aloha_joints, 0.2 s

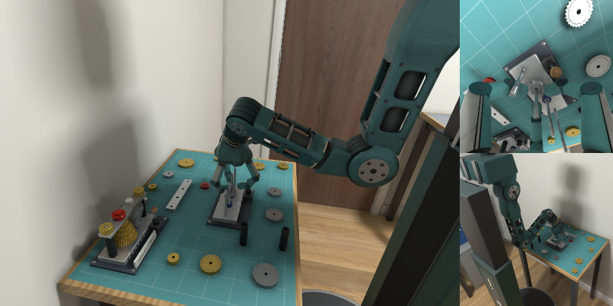R joints 2 -3 115 -34 -89 -126, 385 -72 48, 0 0 -100, -46 89 0, 28, tips 0 -23 135, 19 11 135, -19 11 135. Torso joints 723. Base. Camera 287 497 461, 16 -87 -47, -98 -20 3
[0.035, -0.054, 2.004, -0.593, -1.561, -2.200, 0.19, 0.000, -0.023, 0.135, 0.019, 0.011, 0.135, -0.019, 0.011, 0.135, 0.723, 0.000, 0.000, 0.000]

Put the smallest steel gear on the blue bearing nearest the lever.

[0.048, -0.001, 2.130, -0.583, -1.690, -2.328, 0.34, 0.000, -0.035, 0.140, 0.031, 0.018, 0.142, -0.031, 0.018, 0.142, 0.723, 0.000, 0.000, 0.000]
